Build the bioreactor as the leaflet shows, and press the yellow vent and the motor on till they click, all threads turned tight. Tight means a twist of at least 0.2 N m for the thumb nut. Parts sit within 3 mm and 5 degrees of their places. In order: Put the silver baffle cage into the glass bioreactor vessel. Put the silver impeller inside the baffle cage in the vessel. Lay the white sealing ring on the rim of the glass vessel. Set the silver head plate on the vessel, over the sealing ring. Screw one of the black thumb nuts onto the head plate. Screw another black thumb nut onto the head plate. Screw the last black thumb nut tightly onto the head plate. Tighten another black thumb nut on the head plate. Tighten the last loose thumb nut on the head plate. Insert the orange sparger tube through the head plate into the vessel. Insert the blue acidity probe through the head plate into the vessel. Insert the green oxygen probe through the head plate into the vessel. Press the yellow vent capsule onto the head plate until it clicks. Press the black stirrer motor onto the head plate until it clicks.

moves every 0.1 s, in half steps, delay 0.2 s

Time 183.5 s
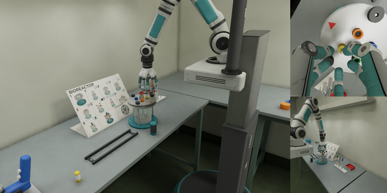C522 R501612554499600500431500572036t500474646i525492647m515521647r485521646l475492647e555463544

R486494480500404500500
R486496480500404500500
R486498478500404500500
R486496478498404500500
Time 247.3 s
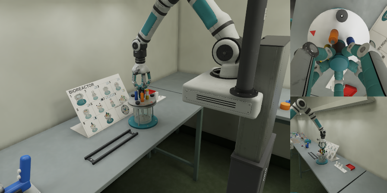C522 R491604552500600500461500592030t500477645i522492646m513519646r487519646l478492646e547468507

R502502500t500510495i485505492m491487492r509487492l516505492
Rt500500499i499500500m500499500r500499500l501500500
Rt500499500i501500500m500501500r500501500l499500500
hold
R504498498t500500499m500500499r500500499
R504492498t500499500i500500499m501500500r500500499l500500499
R504482500t500495500i504499500m503504500r497504500l496499500
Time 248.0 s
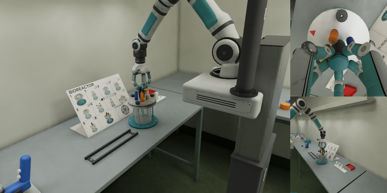C522 R491604552500600500461500592035t500475646i524491646m514521646r485521646l476492647e546468507

R504468498t500492501i508498500m505507500r495507500l491497500
R509452495m505506500r495507500
R517442488m503503500r497504500l495499500
R532440477
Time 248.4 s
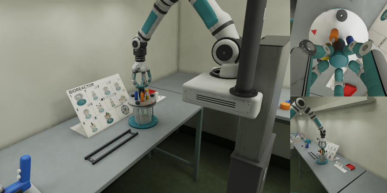C522 R491600552500600500461500592043t500470646i528491646m517524646r483524646l473491646e548466505

R546448466t500499500
R548460463500500498500
R543468468
R533476475
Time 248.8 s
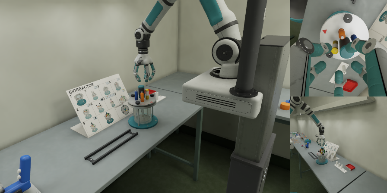C522 R497588547499600500461500592052t500467646i532489646m520527646r480528646l468490646e558459498

R526482483
R515490489
hold
hold
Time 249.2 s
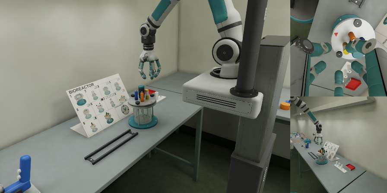C522 R504583541500600501461500592052t500466646i532489646m520527646r480528646l468490646e565455492

hold
hold
hold
hold
